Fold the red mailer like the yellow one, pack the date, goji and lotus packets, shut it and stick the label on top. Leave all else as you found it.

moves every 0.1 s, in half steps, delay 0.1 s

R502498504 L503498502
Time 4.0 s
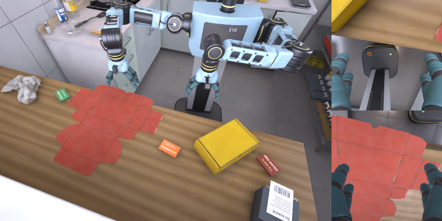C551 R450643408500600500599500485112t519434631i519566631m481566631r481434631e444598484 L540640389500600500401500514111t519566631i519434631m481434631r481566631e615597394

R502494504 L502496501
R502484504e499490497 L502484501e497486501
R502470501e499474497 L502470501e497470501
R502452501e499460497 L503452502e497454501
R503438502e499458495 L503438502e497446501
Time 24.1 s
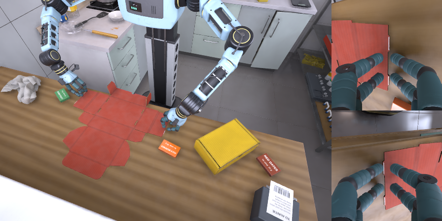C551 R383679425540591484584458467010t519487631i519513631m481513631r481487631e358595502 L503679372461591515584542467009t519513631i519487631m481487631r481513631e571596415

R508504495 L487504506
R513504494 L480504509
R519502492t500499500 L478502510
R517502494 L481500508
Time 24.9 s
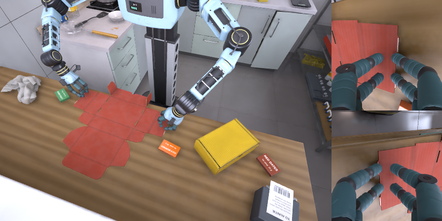C551 R385678423539591485585458467013t519484632i519513631m481513631r481487631e358595501 L499678374461591515585542467012t519515632i519487631m481487631r481515632e570596415

R514460497t500503499 L487456506
R530442492t500505498 L473440514t500497499r500496499
R548430487t500507498e494476494 L455430520t500496499r500495499
R571434475t500510497 L431436529t500494498r500493498
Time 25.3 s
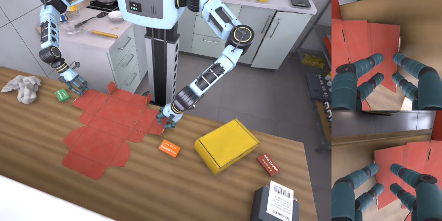C551 R388670422538591485585459467019t519478633i519513631m481513631r481487631e357592501 L497670374462591515585541467014t518517632i519487631m481487631r481518632e571593415

R579452470t500514496 L423452531t500493498e478492482
R527480481t500518496 L466482510t500492498r500491497e489496491
R467508489t499520495 L523508474t500494499r500493498e500500500
R429522460t499511497 L538518429e481504489
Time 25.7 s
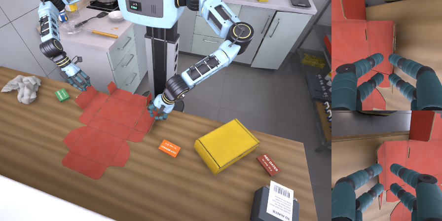C551 R392664420538591485585459467004t519493629i519513631m481513631r481487631e357591499 L491664376462591515585541466005t519509630i519487631m481487631r481509629e569592413

R428516417t500501500 L509514400t500502501r500501501
R458508379493500500500t500494503 L456510399493500503500t500504501r500504501
R488512360489500503500t500492503 L417514408488498504500r500504501
R520528362483500506500t500494502 L398532429483498506500r500503501
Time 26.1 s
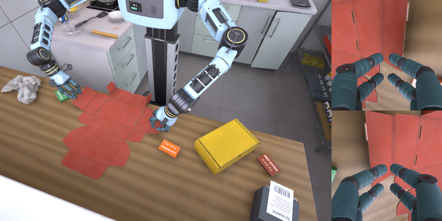C551 R384667403540590484585457468007t518490630i519513631m481513631r481487631e362595486 L488667360460591514584542466008t519512631i519487631m481487631r481511630e558595408

R541546378479502508500 L398548448479498508500r500502501
R540558417481502508500 L425558469483500506500
R528560454 L457556486
R516544481 L480542498
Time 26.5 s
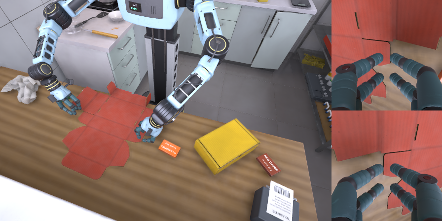C551 R389675387537590476586457472009t518487631i519513631m481513631r481487631e372601473 L474675353457590507582542462009t519512631i519487631m481487631r481513631e544600406

R513528494 L488526504
R516512496e511500486 L485512510
R522504495499500502500e508496486 L481504512
R519502495e508496486 L483500509
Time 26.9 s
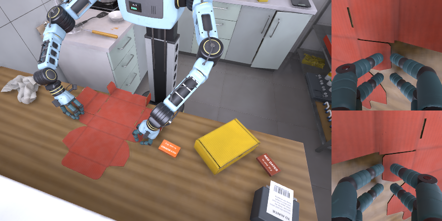C551 R391679386536590474586457472008t518488631i519513631m481513631r481487631e374602471 L472679354457590506583542462009t519512631i519487631m481487631r481513631e542602406

R514500497t500498501e507500492
R510494499 L493492503
R507486500 L495484504
R510474499t501500500 L492472505
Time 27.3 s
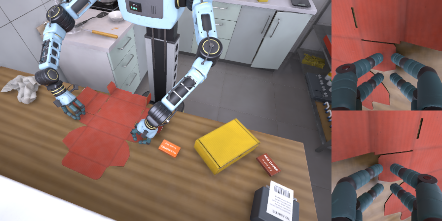C551 R392678385535590475586458472011t518486632i519513631m481513631r481487631e374601471 L471678354457590505583541462012t519515632i519487631m481487631r481513631e542602406

R513460498 L490460505
R524446496 L479446511e505474491
R537438489t500504499 L466438517t500496499e500470488
R558438481t500506499 L445440525t500495499
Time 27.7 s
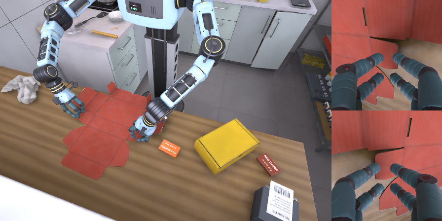C551 R394671384535590474587458472016t519481633i519513631m481513631r481487631e371598472 L468671355458590505583541462015t519518632i519487631m481487631r481513631e544598405

R576450474t500509498 L426452530t500492498
R596474464t499512497 L407474538t500490497
R609504458t499514496 L393504543t500489497
R611542459t500509498 L395540539501498503500t501495500
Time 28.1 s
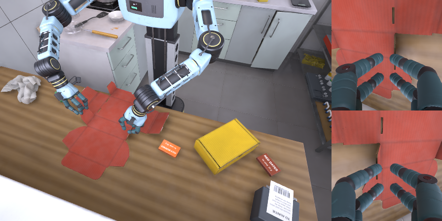C551 R406663380535590475587459473001t518496627i519513631m481513631r481487631e375596466 L456663360458591505583541461001t518505627i519487631m481487631r481513631e537596403

R599558464t501497503 L406556537t501504503
R576566474t500491505 L428566531t500509505
R556566485t500488506e558524469 L448566525t500512505
R533550492t500489504e543518479 L469548516t500509503
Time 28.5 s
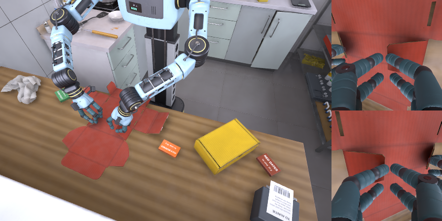C551 R420673374536590475586458472005t518492630i519513631m481513631r481487631e385601460 L443673365457590505583541462006t519509630i519487631m481487631r481513631e526601405

R517522499t500492502 L485520510t500507502
R503476502 L500476504
R494440506 L507440500e523470486
R475408511t500497501 L525406489e546454478
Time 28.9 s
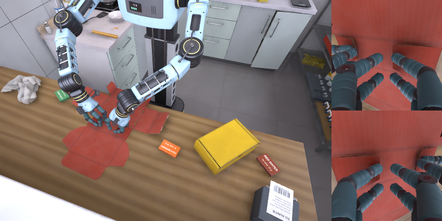C551 R422673373536590474586458472012t518485632i519513631m481513631r481487631e386600459 L441673366457590505583541462012t519516632i519487631m481487631r481513631e525601405

R461396519 L540396487e555450479
R466420517t500502499 L538420490t500498499e543464486
R480452514t500503499 L524454496t500497499
hold
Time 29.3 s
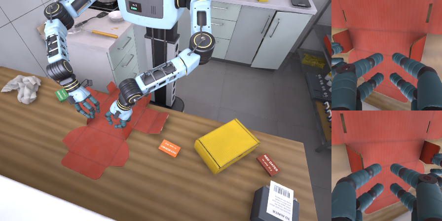C551 R417659376535590474586458472012t518485632i519513631m481513631r481487631e378594463 L446659364457590504583541462011t519515632i519487631m481487631r481513631e533594402

hold
R500498500
hold
hold
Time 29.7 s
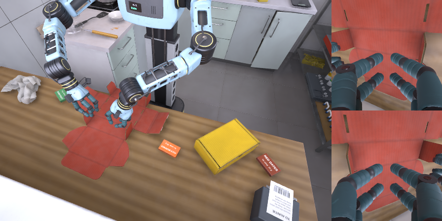C551 R416659376536590474586458472011t518487631i519513631m481513631r481487631e377594463 L446659364457590505583541462010t519513631i519487631m481487631r481513631e533594402

R501498503 L502498504
R502498508501500503500t500495500i500505500m500506500r500494500 Lt500505499i500495500m500494500r500506500
R514500534505502510500t500483500i500517500m500518500r500482500 L510500506498500492500t500507499i500493500m500493500r500507500
R531500570512504523500t500474500i500526500m500526500r500474500 L518500509496498484500t500506500
R552502608519504535500 L530502513492498474500
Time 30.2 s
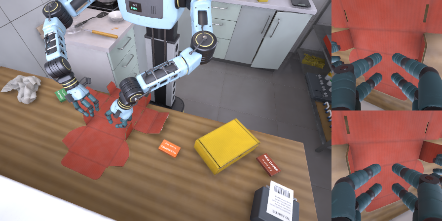C551 R417659378533591475587461471031t518476632i519523632m481523632r481477631e376592464 L447659364459591504584540462020t519519631i519482631m481482631r481518631e534593402

R569504634524506542500 L536502517492496467500
R591516636527504540500e515482479 L543506519492496463500
R610534627528504535500e540496461 L543506519490496462500
R620556607527502528500 L543510519489496461500
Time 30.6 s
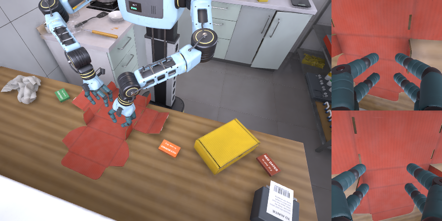C551 R428660398512598487592484465063t518460631i519539631m481539631r481460631e376589463 L453660366475597500590523462024t519520631i519480631m481480631r481520631e533590401

R616576591524500522500 L542512516490498462500
R584584562518500513500 L533520515492498470500
R547584535 L522526511496498479500
R519568516 L510532506
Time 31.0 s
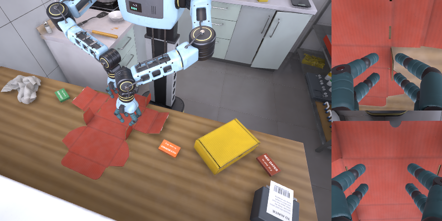C551 R444672411500600499593499463064t518460631i519540631m481540631r481460631e387595456 L460662368494600494593503463024t519520631i519480631m481480631r481520631e531589401

R505552508 L504538505499500495500
R501536503 L501534503
R501528503 L501530503
Rt500501500
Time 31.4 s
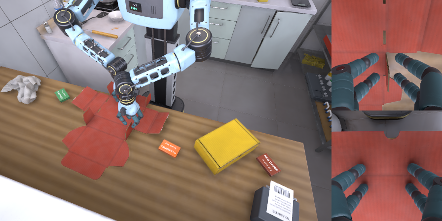C551 R446680412500600500593500463064t518459631i519539631m481539631r481460631e389599456 L461668369498600494593500463024t519520631i519480631m481480631r481520631e529591402

L500510500
Rr500501500
Ri500502500
Rt500502500m500502500
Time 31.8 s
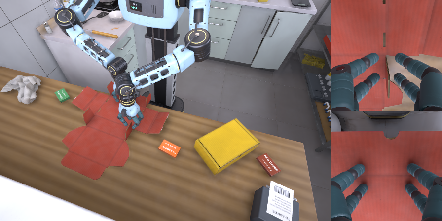C551 R446680412500600500593500463064t518459631i519539631m481539631r481459631e389599456 L461670369498600493593500463024t519520631i519480631m481480631r481520631e529592402

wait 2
Rt500503501i500502501m500502501r500502501
L499500497
hold
R499522502i500502501m500502501
hold
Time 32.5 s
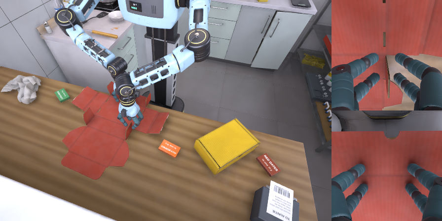C551 R446680412500600500593500463064t518459631i519539631m481540631r481460631e389599456 L461670369498600493593500463024t519520631i519480631m481480631r481520631e528592402

Ri500503501r500502501
hold
Rt501503501
Rm500503501 Lt500518500i500487500m500513497r500488498
Lt500531501i500482502m500516494r500484494
Rt500503501 Lt500531500i500482502m500516494r500484494
Lt500522499i500482500m500515493r500485493
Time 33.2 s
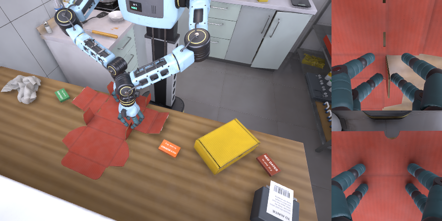C551 R446680412500600500593500464064t519460631i519540631m481540631r481460631e389599456 L461670369498600493593500463059t519543633i519467632m481492628r481509628e528592402

L501500498i500482499m500515492r500485492
Rt500503500 Li500484498
Li500488499
Li500491499
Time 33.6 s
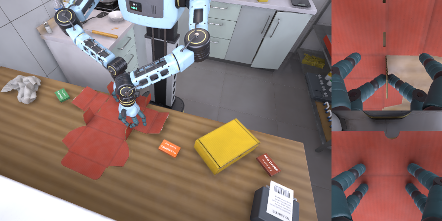C551 R446680412500600500593500464064t519460631i519540631m481540631r481460631e389599456 L461670369498600493593500463094t519558631i519448632m481494627r481507628e528592402

hold
hold
Ri500503500 L505498508e507490497
Rt500504500 L508496519
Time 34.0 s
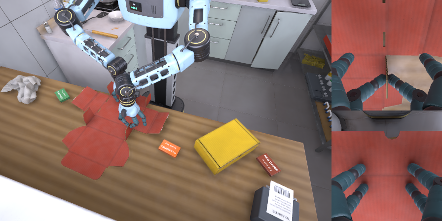C551 R446680412500600500593500464064t519460631i519540631m481540631r481460631e389599456 L461670369498600493593500463101t519558631i519441631m481494627r481508628e529592402

L512496531
Rm500503500 L515496541
L520504549
L523512556
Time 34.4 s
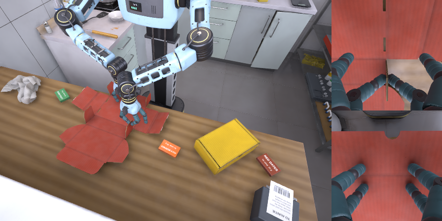C551 R446680412500600500593500464064t519460631i519540631m481540631r481460631e389599456 L462669373497600493593500463101t519558631i519441631m481494627r481508628e533590401

Rt500503500r500501500 L523522556
L522532553
Ri500503501r500500501 L517538545
L515540537
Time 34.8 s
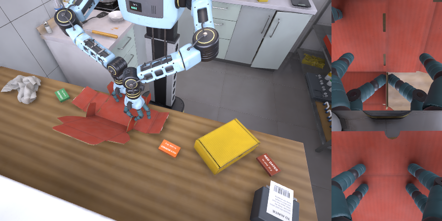C551 R446680412500600500593500464064t519460631i519540631m481540631r481460631e389599456 L465672381497600492593500463101t519558631i519441631m481494627r481507628e537592402

L511538528
L509534520
L504532512501500498500
L503530507500500496500
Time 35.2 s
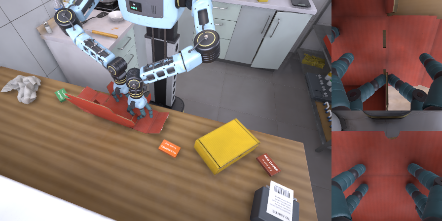C551 R446680412500600500593500464064t519460631i519540631m481540631r481460631e389599456 L467677385497600493593500463101t519558631i519441631m481494627r481507627e538594403

L502528504
Rt500503501 L502528501500500496500
hold
Rm500502501
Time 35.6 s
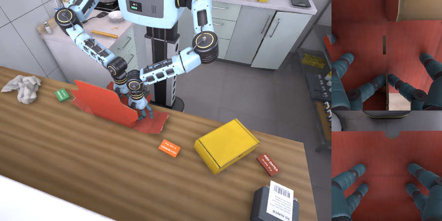C551 R446680412500600500593500464064t519460631i519540631m481540631r481460631e389599456 L467680386498600493593499463101t519558631i519441631m481494627r481507627e537595403

Li500502501
Lt499501499
Li500503502
Rt500504500
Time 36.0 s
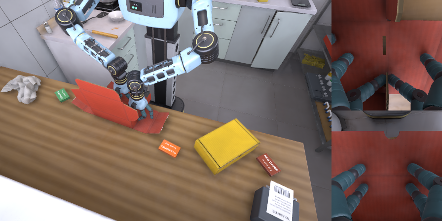C551 R446680412500600500593500464064t519460631i519540631m481540631r481460631e389599456 L467680386498600493593500463102t518559631i519441631m481494627r481507627e537595403

R499512502t500513500i500489500m500489500r500512500
R497492501t500512500i500488500 L500520500497500493500
R490460505491500504500t500512500e474472505
R476418513473500510500t500512500i500488500m500488500r500512500e451448512
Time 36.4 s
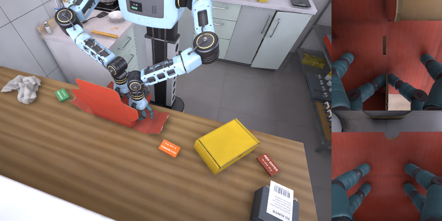C551 R446679413500600499593500463044t519470631i519531631m481532632r481469632e388598456 L467680386497600494593500463102t518559630i519441631m481494627r481507627e537596403

R460388527457500516500t500511500i500488500m500487500r500512500e429430525 Lt501499501i500501500
R447386543445500521500t500506500i500494500m500492500r500506500e421432539 L502520501t501499502
R431410561439500524500t500504500i500495500m500494500r500506500e421448553 Lt502498502
R418444579436500525500t500507498i500490497m500490497r500510497
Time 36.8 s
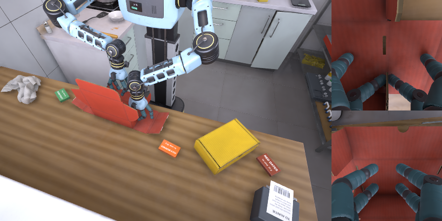C551 R438662418489596473593500464025t519480631i519521631m481522632r481478632e376588462 L467680386498600493593499463102t519560632i519441630m481494627r481507627e537595403

R417470583440502522500t500516493i500476490m500477490r500524490 Lt502497501i500502501
R429486576449502519500t500499500i500500501m500499500r500499500 Li500502502
R450498556464502513500i500507502m500507502r500493502
R472516532479500508500m500511504
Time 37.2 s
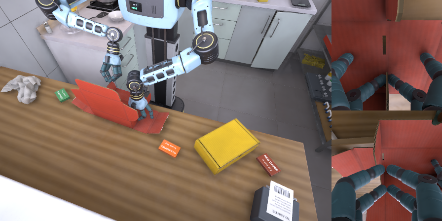C551 R426658429479581446593500463013t519484630i519513630m481513629r481486629e367587473 L467680386498600493593499463102t520559632i519441631m481494627r481507627e537595403

R487528513
R496536502
R500536500
R500532500
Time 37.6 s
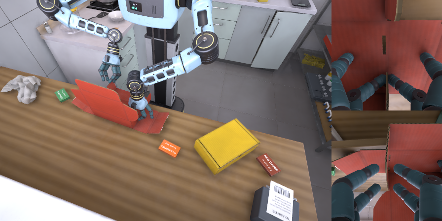C551 R424662431478579442593500464021t519481631i519518630m481519631r481482631e367590474 L467680386498600493593499463102t520559632i519441631m481494627r481507627e537595403

R500522500e506506494
R500514500
hold
hold
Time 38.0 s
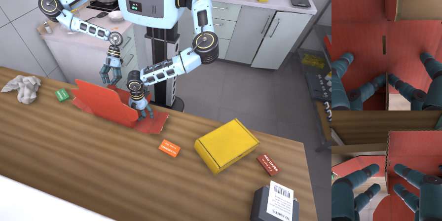C551 R424665431478579442593500464021t519481631i519519630m481519631r481481631e368591473 L467680386498600493593499463102t520559632i519441631m481494627r481507627e537595403

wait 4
R497502498
hold
hold
hold
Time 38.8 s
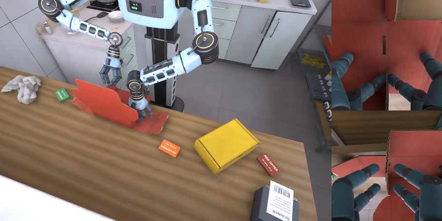C551 R424665431478579442593500464021t519481631i519519630m481519631r481481631e367591474 L467680386498600493593499463102t520559632i519441631m481494627r481507627e537595403

hold
R500504500t500505500i500496500m500496500r500504500
R500506500
R500506500t500505500m500496500
Rt500505500i500496500m500496500r500504500
Rt500505500m500496500r500504500
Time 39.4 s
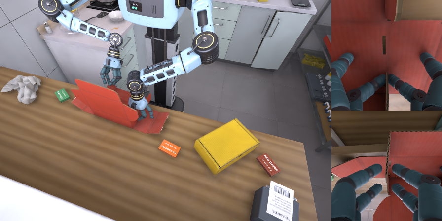C551 R424666431478579442593500464012t519487631i519515630m481515631r481485631e368592474 L467680386498600493593499463102t520559632i519441631m481494627r481507627e537595403

R500500500t500505500i500497500m500496500
R500498500t500505500i500496500m500496500r500504500
R499496497t500505500m500496500r500504500
R496492491i500496500m500496500r500504500
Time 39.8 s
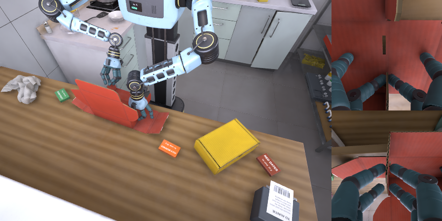C551 R424666431478579442593500464002t519493631i519511631m481510631r481489631e368592474 L467680386498600493593499463102t520559632i519441631m481494627r481507627e537595403

R494488483t500500499i500501500m500496500r500504500
R490484471t500500499i500501500m500496500r500504500
R486482461t500502500i500498500m500499500r500501500
R481486449497500501500t500506498i500492497m500494497r500505497
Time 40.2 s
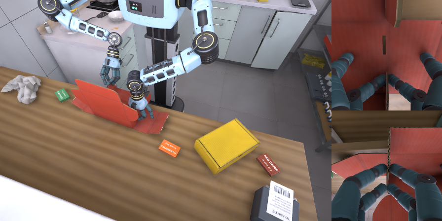C551 R423664428478579443593500464002t519493631i519512631m481507631r481493631e367590474 L467680386498600493593499463102t520559632i519441631m481494627r481507627e537595403

R478492440495500501500t500509496i500487494m500489494r500510494
R476504434493500503500t500510495i500485493m500487493r500513493e503490490
R474516431493500503500r500512494e508494486
R475528433493500503500
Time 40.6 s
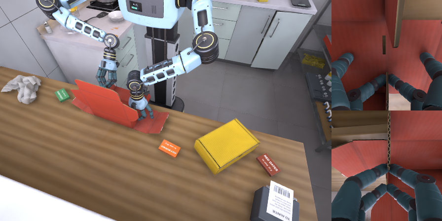C551 R420662419477577441593500464000t519496630i519510630m481505630r481494630e367587473 L467680386498600493593499463102t520559632i519440631m481494627r481507627e537595403

R476540439493500503500
R480546451495500501500t500508496
R487546464495500501500
R492534479
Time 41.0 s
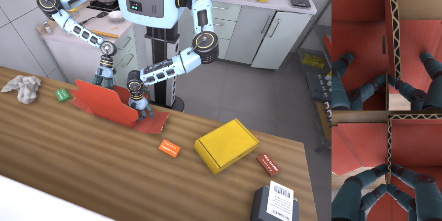C551 R416667410476575438593500463000t518496630i519510630m481505630r481494630e369590471 L467680386498600493593499463102t520559632i519440631m481494627r481507627e537595403

hold
R498512496
hold
hold
